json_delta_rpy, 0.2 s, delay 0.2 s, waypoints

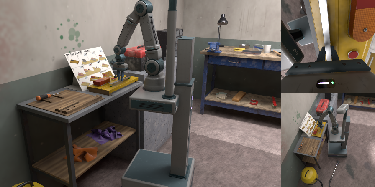R 342 -67 918, 0 0 -100, 98 -20 0, 18. Base. Camera -361 1606 1433, 29 -90 -33, -95 -31 0

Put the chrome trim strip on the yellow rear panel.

{"arm": {"position": {"x": 0.3, "y": -0.3, "z": -19.4}, "rotation": {"roll": 0.0, "pitch": -0.1, "yaw": 0.0}, "grip": 0.00}, "base": {"forward": -0.6, "left": 0.0, "turn_left": 0.0}}
